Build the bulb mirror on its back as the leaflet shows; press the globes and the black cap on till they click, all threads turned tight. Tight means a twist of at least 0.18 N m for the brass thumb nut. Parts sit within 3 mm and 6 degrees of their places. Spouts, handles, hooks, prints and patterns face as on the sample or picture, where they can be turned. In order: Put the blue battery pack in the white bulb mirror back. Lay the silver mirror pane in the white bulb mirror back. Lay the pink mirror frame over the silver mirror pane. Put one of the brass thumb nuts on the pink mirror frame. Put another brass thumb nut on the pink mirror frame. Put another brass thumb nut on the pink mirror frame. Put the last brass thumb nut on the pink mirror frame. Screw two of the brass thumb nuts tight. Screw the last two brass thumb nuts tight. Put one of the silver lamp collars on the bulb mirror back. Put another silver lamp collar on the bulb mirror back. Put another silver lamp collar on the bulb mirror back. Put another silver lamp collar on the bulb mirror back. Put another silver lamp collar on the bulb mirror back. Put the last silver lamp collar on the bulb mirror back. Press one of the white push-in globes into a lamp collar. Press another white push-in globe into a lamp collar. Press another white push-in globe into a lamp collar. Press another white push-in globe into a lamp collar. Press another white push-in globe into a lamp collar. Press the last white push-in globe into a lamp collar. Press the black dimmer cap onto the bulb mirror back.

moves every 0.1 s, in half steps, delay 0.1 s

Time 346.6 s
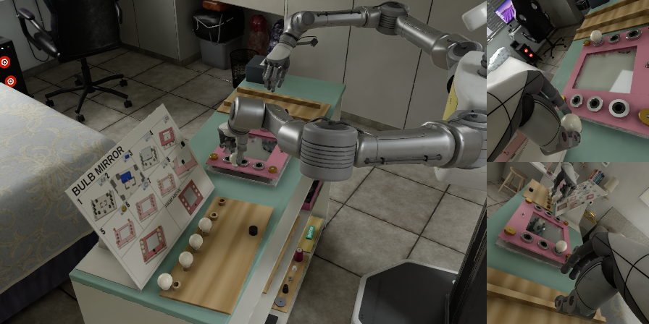C536 R530700642489598487438483423036t514525634i526577636m506576635r489544571e636649674 L495703540500600499542499409016t515472634i516428635m507452568r489453560e540630439

L546494608500504500500t502474492
L546496606500506500500t502474492
L546496606502506501500t502474492
L545498606502506501500t502474492e484510598
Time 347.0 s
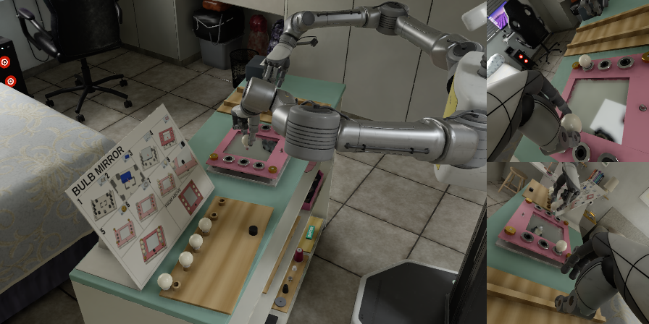C536 R530700642489598487438483423036t514525634i526577636m506576635r489544571e636649674 L504702563500600499538499408016t515472634i516428635m507452568r489453560e534631456

L544500607t502474492e490508601
L545502606502504501500t502474492e494512600
L544504601502506501500t502474492e499516600
L540506592502506501500t502474492e503518591
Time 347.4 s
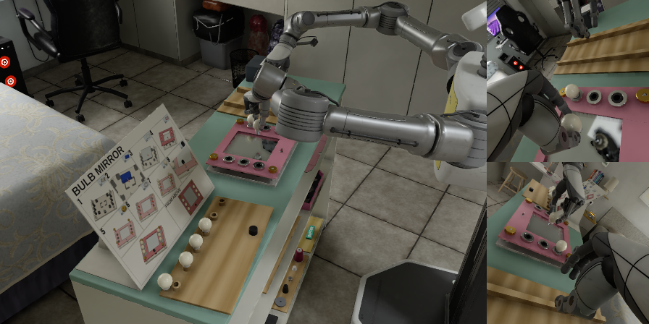C536 R530700642489598487438483423036t514525634i526577636m506576635r489544571e636649674 L514703586500600499535499406016t515472634i516428635m507452568r489453560e532632476

L530514570t502474492e505520572
L520518544502502501500t502474492
L510512518t502474492
Lt502474492
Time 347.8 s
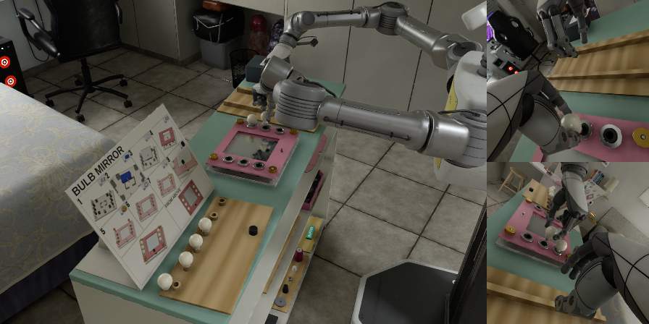C536 R530700642489598487438483423036t514525634i526577636m506576635r489544571e636649674 L519705601500600499532499405016t515472634i516428635m507452568r489453560e533635491

L502498496t502474492
Lt502474492
Lt502474492
Lt502474492
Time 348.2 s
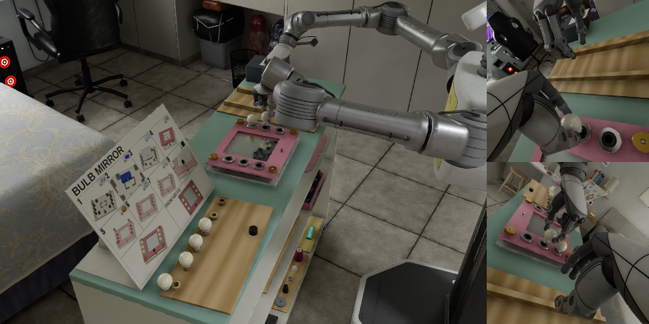C536 R530700642489598487438483423036t514525634i526577636m506576635r489544571e636649674 L520706603500600500532500405016t515472634i516428635m507452568r489453560e533636492

Lt502474492
L501498494t502474492
Lt501474492
Lt501474492
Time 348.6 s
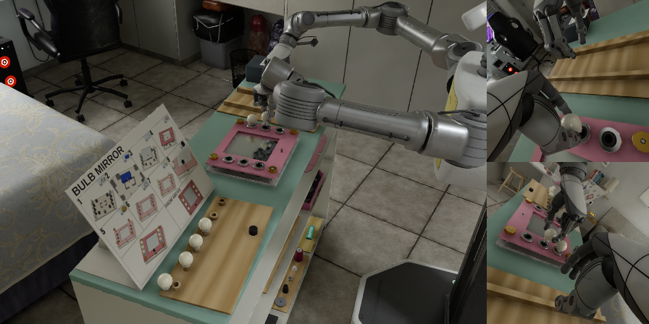C536 R530700642489598487438483423036t514525634i526577636m506576635r489544571e636649674 L520706603500600500532500405016t515472634i516428635m507452568r489453560e533636491

Lt501474492
Lt501474492
L501502498t501474492
L501508498t501474492
L500516496t501474492
L502520496t501474492
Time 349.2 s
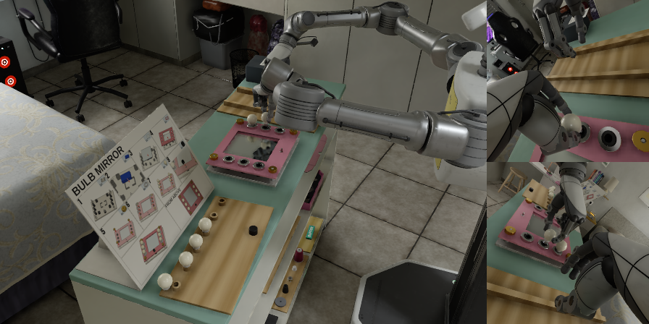C536 R530700642489598487438483423036t514525634i526577636m506576635r489544571e636649674 L520707603500600500532500405016t515472634i516428635m507452568r489453560e533637491

L502518496t501474492
Lt501474492
Lt501474492
Lt501474492
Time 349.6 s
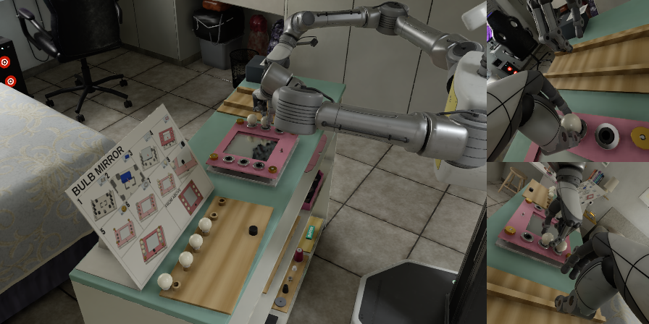C536 R530700642489598487438483423036t514525634i526577636m506576635r489544571e636649674 L520711602500600500532500405016t515472634i516428635m507452568r489453560e533639491

Lt501474492
Lt500487497i502513497
Lt500499500i500501500
L501498498500502500500t500501500i500499500
hold
Lt500500499i500499500
Lt500501500
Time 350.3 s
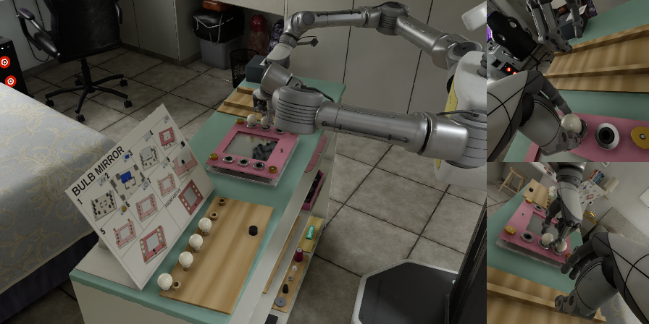C536 R530700642489598487438483423036t514525634i526577636m506576635r489544571e636649674 L520711602500600500531500405019t514474634i516426636m507452568r489453560e533639492

L502492496t499504500i500495500m500500501
L502480496t499505500i500494500m500501506r500502505
L502466501500498500500t499503500i500495500r500503507
L499458508i500498500m500500506r500503507
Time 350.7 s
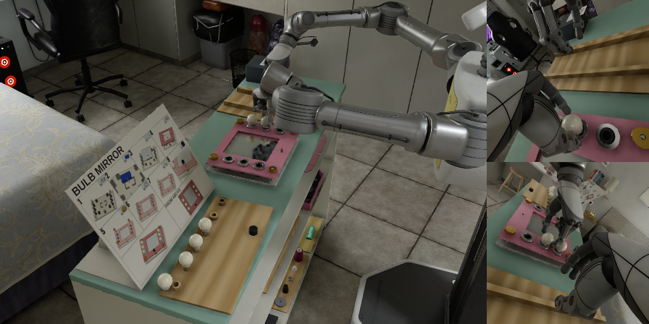C536 R530700642489598487438483423036t514525634i526577636m506576635r489544571e636649674 L520709602500600500531500405024t514478634i516422636m507452569r489454561e533638491

L495464522m500500506r500501506
L489480539t500499500m500500506
L490498537r500500503
L494506519
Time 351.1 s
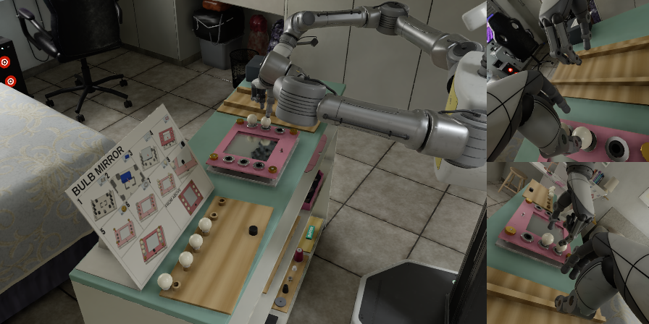C536 R530700642489598487438483423036t514525634i526577636m506576635r489544571e636649674 L518703607500600499532499405026t514479634i516420636m507453578r489456570e534635496

L499510502m500500501e502506510
L502512496
L502514496502500501500
L502520496
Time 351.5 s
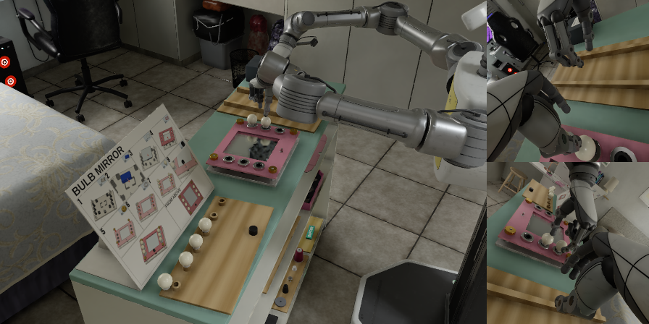C536 R530700642489598487438483423036t514525634i526577636m506576635r489544571e636649674 L517705610500600499532499405026t514478634i516420636m507453580r489456571e535636499

L502528496
L501536498
L499538497
L500538496
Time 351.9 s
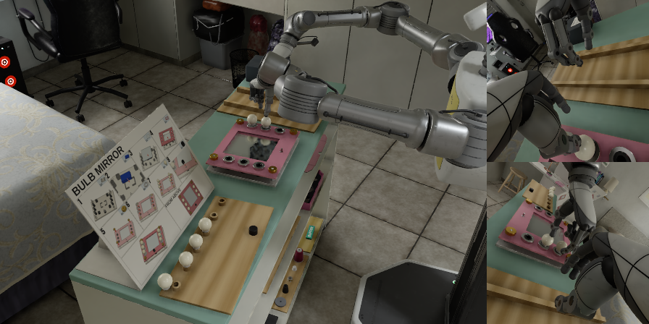C536 R530699642488598487438482423036t514525634i526577636m506576635r489544571e636649673 L518705610500600499532499405026t514478633i516420636m507453580r489456571e535637500

L500530496
L500516496t500501502
L499504497
L500492496
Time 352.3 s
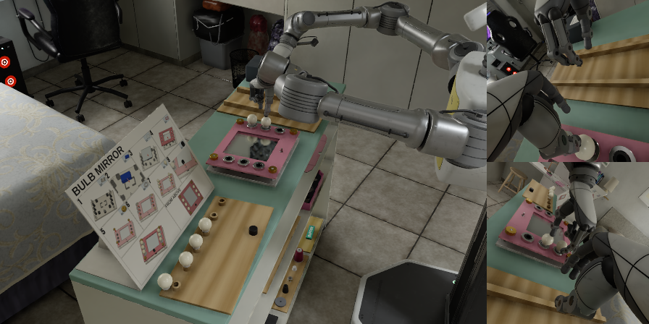C536 R530700642489598487438483423036t514525634i526577636m506576635r489544571e635650673 L518706610500600498532498405025t514478633i516420636m507453580r489456571e535636500

L502488495
hold
hold
Lt500499499
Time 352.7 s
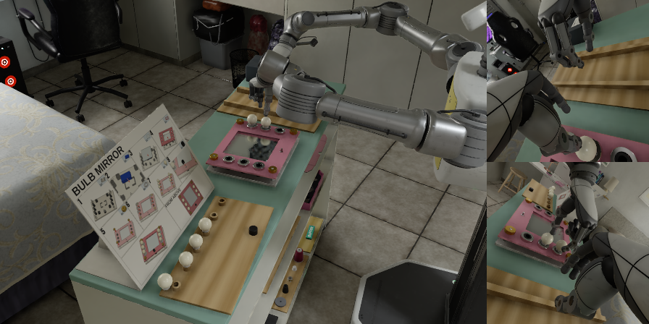C536 R530700642489598487438483423036t514525634i526577636m506576635r489544571e636649674 L517704610500600499532499405026t514479635i516420636m507453580r489456571e535636499

L501498498
L497496488t500502499i500498500
L492488470t499506500i500495500e496490479
L483484444500498500500i500495500e493486457
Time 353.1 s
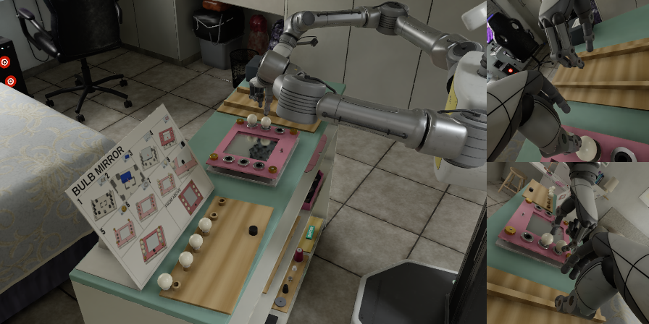C536 R530700642489598487438482423036t514525634i526577636m506576635r489544571e636649674 L517704609500600500532500405026t514478634i516420636m507453580r489456571e535636498

L476484421500496500500e490486434
L468490405500496500500e490490419
L465492397500496500500
L465496392500496500500
